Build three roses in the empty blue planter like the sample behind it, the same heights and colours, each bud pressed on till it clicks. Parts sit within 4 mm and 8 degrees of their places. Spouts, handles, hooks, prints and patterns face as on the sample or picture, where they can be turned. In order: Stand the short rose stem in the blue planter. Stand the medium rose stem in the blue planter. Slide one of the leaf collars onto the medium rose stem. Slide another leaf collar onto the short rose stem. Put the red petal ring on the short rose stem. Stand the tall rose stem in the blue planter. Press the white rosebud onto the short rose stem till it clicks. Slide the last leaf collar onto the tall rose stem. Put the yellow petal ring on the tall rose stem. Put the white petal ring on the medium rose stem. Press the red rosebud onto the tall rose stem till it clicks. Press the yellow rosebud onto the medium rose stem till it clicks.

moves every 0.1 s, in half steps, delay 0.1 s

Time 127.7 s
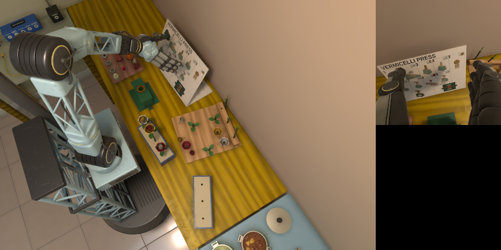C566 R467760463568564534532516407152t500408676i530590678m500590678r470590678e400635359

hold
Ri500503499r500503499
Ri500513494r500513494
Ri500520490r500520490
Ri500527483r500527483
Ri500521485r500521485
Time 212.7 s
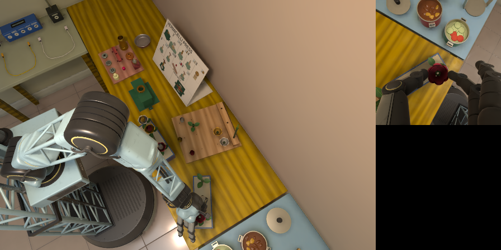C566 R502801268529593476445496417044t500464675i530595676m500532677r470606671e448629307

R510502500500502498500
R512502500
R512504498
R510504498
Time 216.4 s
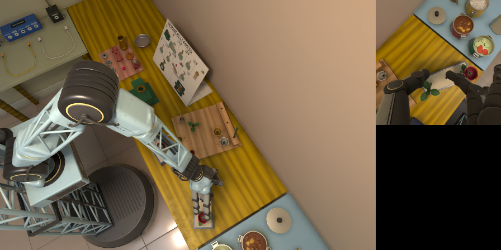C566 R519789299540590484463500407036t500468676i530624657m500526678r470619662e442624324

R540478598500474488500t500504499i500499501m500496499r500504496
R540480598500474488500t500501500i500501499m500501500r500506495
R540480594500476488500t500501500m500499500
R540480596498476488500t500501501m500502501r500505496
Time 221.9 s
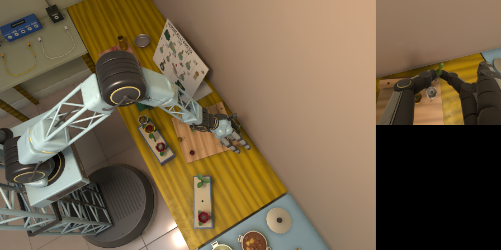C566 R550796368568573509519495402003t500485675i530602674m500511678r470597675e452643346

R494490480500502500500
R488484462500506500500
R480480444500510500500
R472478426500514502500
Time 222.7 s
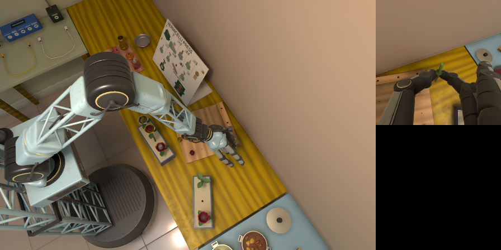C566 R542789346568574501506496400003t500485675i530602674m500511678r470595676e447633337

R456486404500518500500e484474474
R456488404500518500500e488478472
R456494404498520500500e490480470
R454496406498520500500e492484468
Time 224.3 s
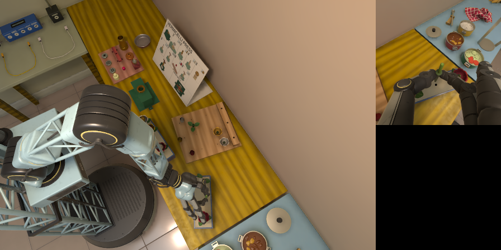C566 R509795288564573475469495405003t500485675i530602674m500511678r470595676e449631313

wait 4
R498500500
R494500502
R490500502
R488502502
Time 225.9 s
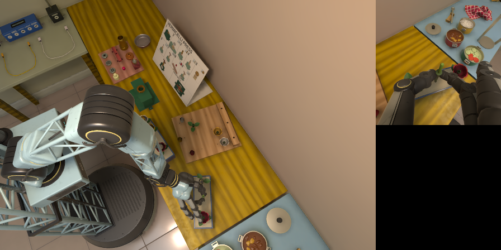C566 R506798289563573474469494405003t500485675i530602674m500511678r470595676e450632314

R500506500
R500506500
R500508500
R500510500
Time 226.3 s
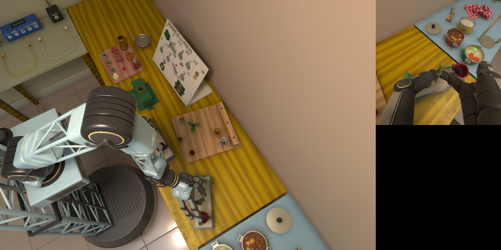C566 R505799289563573474469494405003t500485675i530602674m500511678r470595676e452634313

R500510500
R500512500
R500512500
R500512500
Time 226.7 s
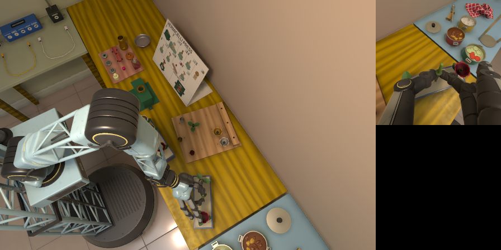C566 R505802289563573474469494405003t500485675i530602674m500511678r470595676e453636313

R500510500
R500510500
R500512500
R500512500
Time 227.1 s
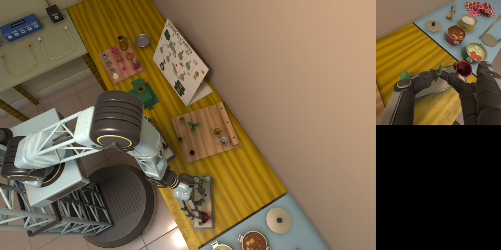C566 R505804289563573474469494405003t500485675i530602674m500511678r470595676e455638313

R500510500
R500506500
R500504500
R500504500
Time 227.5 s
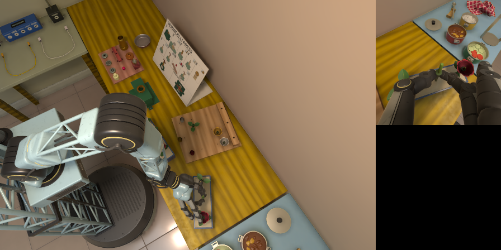C566 R506806289563573474469494405003t500485675i530602674m500511678r470595676e457641313

R498506500
R500500500
hold
R500500500
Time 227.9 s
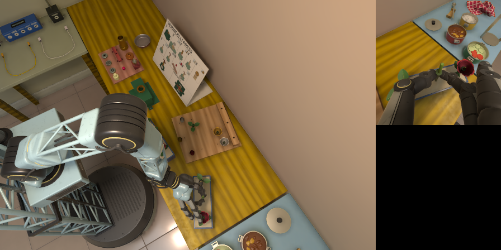C566 R505806289563573474469494405003t500485675i530602674m500511678r470595676e457641313

hold
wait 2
Rt500507497i500504498m500488495
R500498500t500502499i500501499m500497499
Rt500499500i500499500m500501500
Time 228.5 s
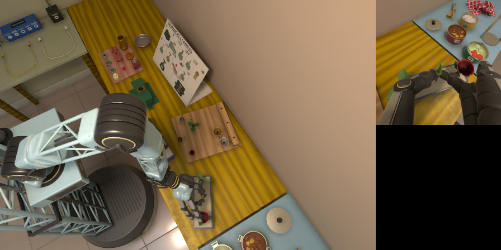C566 R505806289563573474469494405004t500485675i530603674m500512678r470595676e456640313

R498498500i500499501m500499500
R496494502m500500499
R490488504t500499500
R484480508t500497500i500503498m500504500r500505497
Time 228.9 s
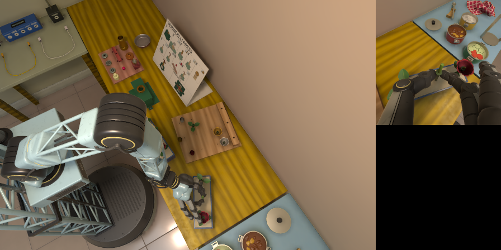C566 R505806289563573474469494405007t500483676i530602674m500513679r470595676e456640313

R478470514t500492500i500510493m500509500r500513493
R474454526t500489500i500516489m500511500r500520489
R474438542t500488500i500516488m500511500r500516490
R472432558t500489500i500511491m500510500r500513491
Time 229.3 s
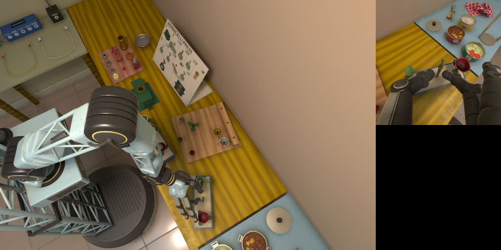C566 R501799292563573475469494405021t500477676i530611668m500521678r470608669e451633315

R470434574502498500500t500494500i500505495r500510492
R472444586i500505496r500508494
R474456594502498502500i500508493m500501500
R478470602r500502498
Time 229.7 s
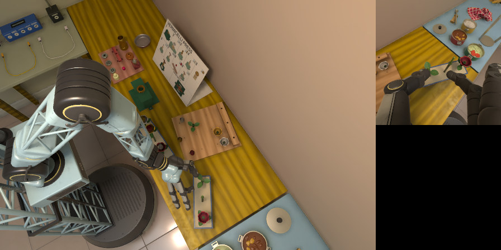C566 R495786307564573476470495405039t500468676i530618663m500530678r470623659e438620325

R480482604500498502500i500504496
R482496606r500501499
R484506606502498500500i500502498
R484516606502496500500i500504496r500504496
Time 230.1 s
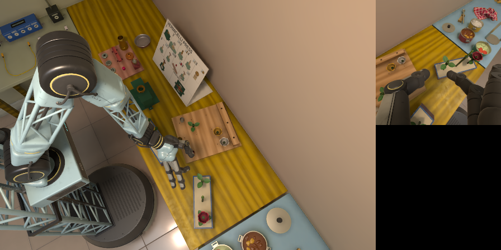C566 R490781329563574477471495404040t500467676i530622659m500531678r470622660e429616339

R486522604502496502500r500503497e490520570
R488528604
R488534604502498500500i500503497r500504496
R488540600502496500500
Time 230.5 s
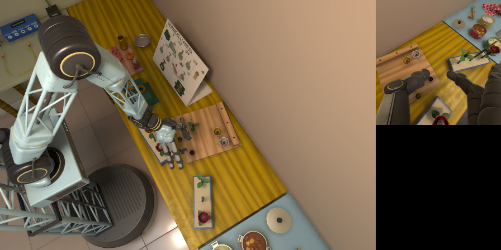C566 R487786351563575479473496404040t500467676i530622659m500531678r470622659e427620354

R490544596502496502500i500503497
R490548594i500503497
R490552594502498500500
R490556590502496500500
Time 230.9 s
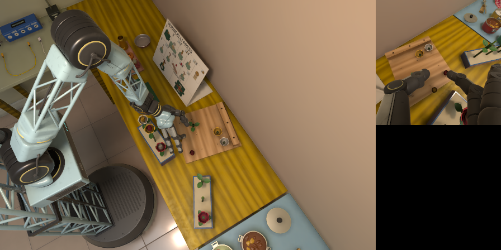C566 R485795372563576481474497403040t500467676i530621660m500531678r470622659e428629368

R488560588504496500500i500503497
R488566584504496502500
R488570580
R486570570i500503497
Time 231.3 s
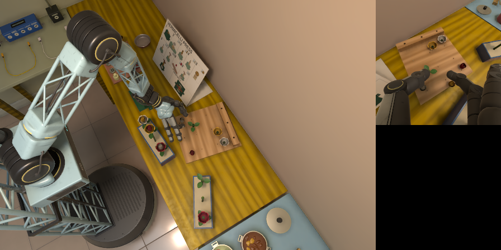C566 R482810393562576483477498403040t500467676i530620661m500531678r470622659e431646384

R484568558502498500500
R484560540i500503497
R484550524i500503497
R488536512i500506494
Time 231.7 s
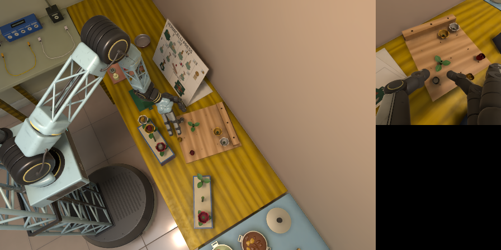C566 R479823404562576484477498403040t500467676i530618663m500531678r470622659e432657391

R490524504
R496510502
hold
hold
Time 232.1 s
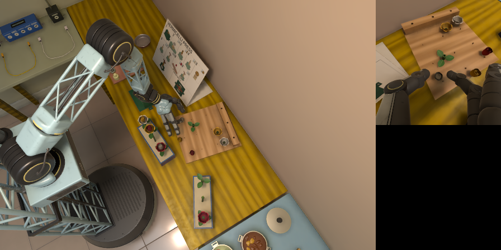C566 R477828406563576485477499403040t500467676i530618662m500531678r470622659e432662394

hold
hold
hold
hold
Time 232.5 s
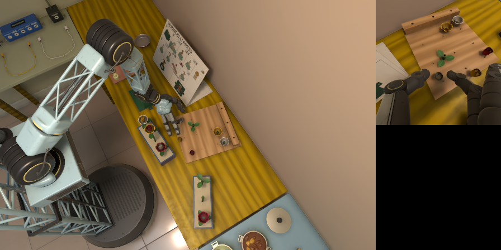C566 R477828406563577485478499403040t500467676i530619662m500531678r470622659e432662393

hold
hold
hold
R500510498m500499500r500502498
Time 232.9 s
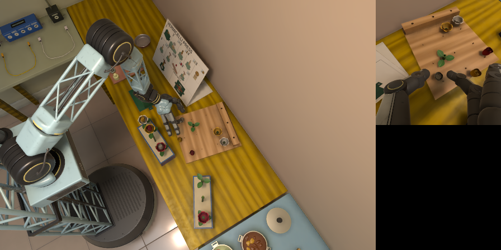C566 R477828406563577485478499403040t500467676i530619662m500531678r470622659e432662393

R502522496t500504499i500505495m500494498
R502534496t500501500i500506495m500498500
R500538498500498500500t500502500m500497500
R498532498t500507499i500502498m500490498r500500499
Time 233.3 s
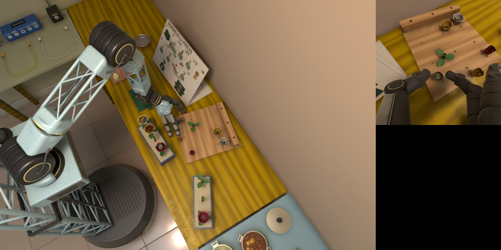C566 R478832405563577485478499403035t500469675i530619662m500527677r470621660e434666394

R500522500t500502500i500503497m500498500r500504497
R500512500t500504501i500502498m500498501
R500506500t500504501m500498502
hold
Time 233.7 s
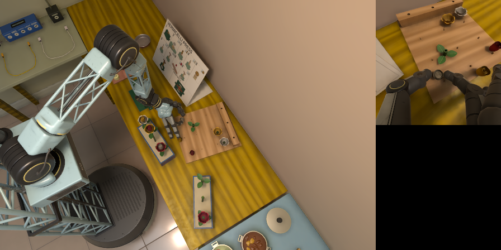C566 R478838405563577485478499402028t500472676i530624658m500523677r470621660e435671396

Rt500505500m500495500
Rt500501499m500498499
Rt500506498i500498502m500490496r500500499
Rt500510496i500493506m500483493r500496503
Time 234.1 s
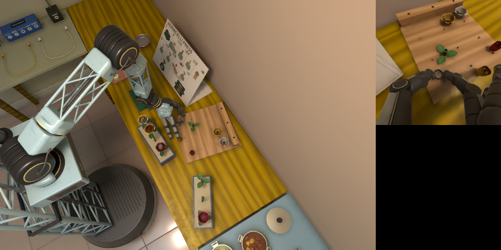C566 R478838405563577485478499402022t500476676i530624657m500521679r470623659e435671396

Rt500514495m500479491r500493506
R500492500i500492506m500480492r500493505
R500482498i500492506r500495504
R502468498i500492506r500495503
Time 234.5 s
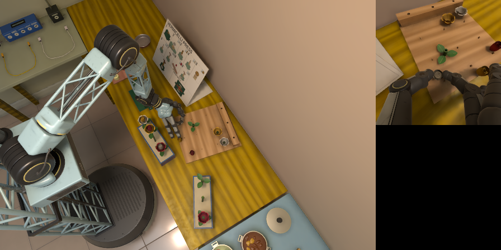C566 R478837405563577485478499402019t500477675i530617663m500519678r470614666e435671396

R506458494i500492505r500494504
R514456486i500492505r500495503
R516462478i500492505r500494503
R516472480i500492504r500495503
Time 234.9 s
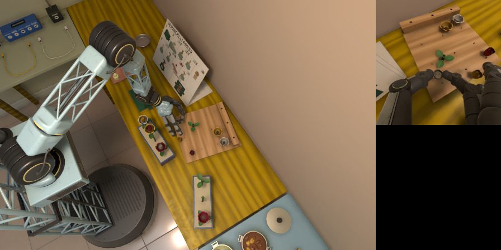C566 R479829404563577485478499402019t500477675i530607670m500519678r470607670e434663392

R510482484r500495503
R506492492i500496502r500495503
Ri500495502r500497501
hold
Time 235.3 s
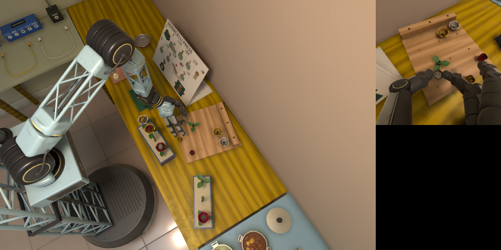C566 R481825400563577485478499402019t500477675i530599674m500519678r470601674e434659389

Rr500499500
R500498498r500497501
R502492492500498500500r500496502
R508484484
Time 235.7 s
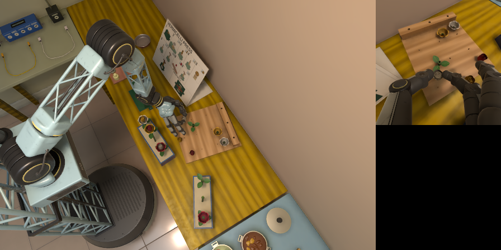C566 R481825400563577485479499402019t500477675i530595676m500519678r470597675e434659389

R516472468500496500500
R522460454500494500500
R530450436502490502500
R534444426502488502500
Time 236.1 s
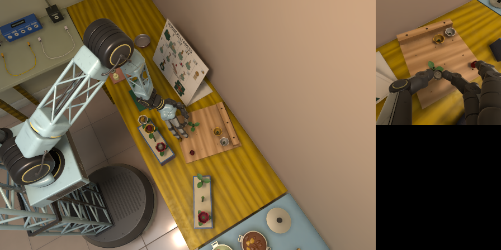C566 R486817391563577489483499401019t500477675i530595676m500519678r470595676e436650380

R538440416500488502500
R536442414500488500500
R536444412500486500500
R536446410500486500500
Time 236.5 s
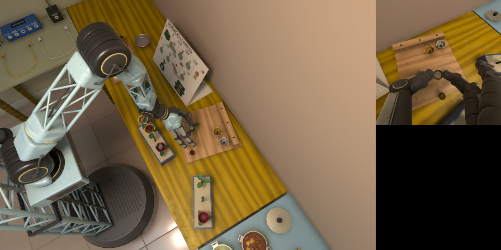C566 R494805373563577495493499400019t500477675i530595676m500519678r470595676e439637362

R536446408500488500500
R534448408500488500500
R534450408500486500500
R534452406500486500500
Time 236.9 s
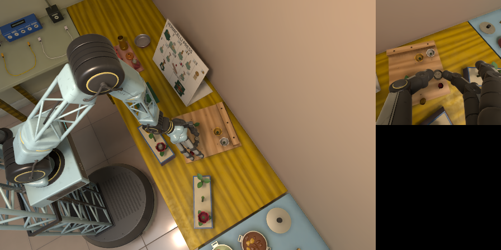C566 R500795356564577500501499400019t500477675i530595676m500519678r470595676e440629347

R534454404500488500500
R532454404500488500500e484464404
R528460408500488500500e482470414
R526464412500488500500e482474414
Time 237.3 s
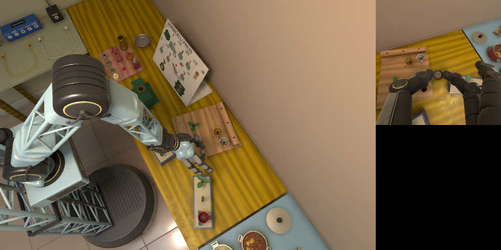C566 R508784334563577507512499401019t500477675i530595676m500519678r470595676e437619321

R528466410502488498500e482478420
R528466402502488498500e480482434
R524470402500490500500e480486434
R524474404500494500500e482490422
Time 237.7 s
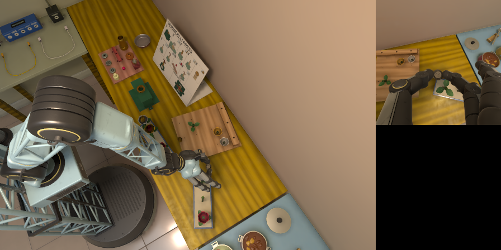C566 R513777314563577512520499402019t500477675i530595676m500519678r470595676e433615306

R522480400
R520486396
R516496394
R510508394
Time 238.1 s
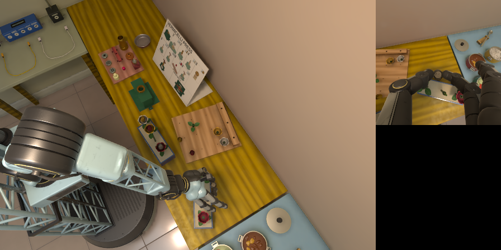C566 R517774295563577513521499402019t500477675i530595676m500519678r470595676e430614292

R502524398
R494544404
R484560422e526546440
R476570440e536550458
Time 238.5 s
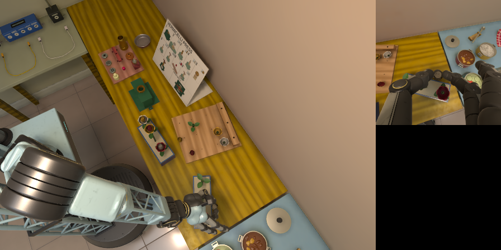C566 R516783272563577513521499402018t500477675i530595676m500519678r470595676e432622270

R474568462
R476560478
R480546490
R486532494
